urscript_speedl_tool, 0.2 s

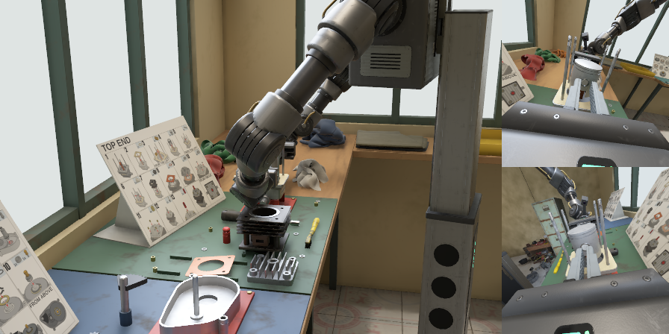R 60 485 1758, -23 2 -97, -97 0 23, 7. L 33 480 1640, 22 0 97, 97 0 -22, 18. Base. Camera 1435, 0 28 96, 100 1 0

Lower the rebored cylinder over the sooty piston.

speedl(in_tool([0.072, 0.003, -0.165, 0.00, -0.96, 0.02]), a=5) # right
rq_move(235) # right
speedl(in_tool([0.056, 0.023, -0.128, 0.01, -0.76, -0.01]), a=5) # left
rq_move(180) # left
set_base([0.000, 0.000, 0.00])
